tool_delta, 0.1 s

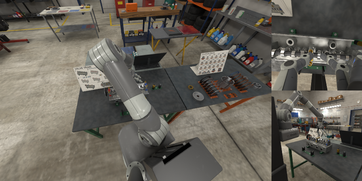R -65 737 624, 0 100 0, 98 0 22, 20, tips 0 -23 176, 30 124 157, 0 21 178, -30 125 157. Base. Head -26 55. Camera 959, 0 82 58, 100 0 0

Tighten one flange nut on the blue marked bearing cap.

R499521496500500450500t500500500i500499500m500500500r500500500 B500500500 E501500
